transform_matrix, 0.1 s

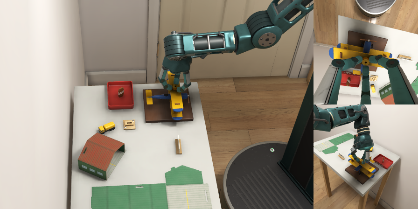R 470 -215 104, 1 1 -100, 66 75 1, 20, tips 0 -19 152, 16 9 152, -16 9 152. Base. Camera 1143 824 1362, -34 -58 -74, -88 47 4
matrix: -0.751 0.660 0.007 0.470 0.660 0.751 0.006 -0.215 -0.001 0.010 -1.000 0.104; gripper: 0.020; thumb: 0.000 -0.019 0.152; index: 0.016 0.009 0.152; middle: -0.016 0.009 0.152
base: 0.000 0.000 0.000

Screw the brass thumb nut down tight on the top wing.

matrix: -0.983 0.182 0.002 0.469 0.182 0.983 0.000 -0.214 -0.002 0.000 -1.000 0.104; gripper: 0.034; thumb: 0.000 -0.024 0.152; index: 0.021 0.012 0.152; middle: -0.020 0.012 0.152
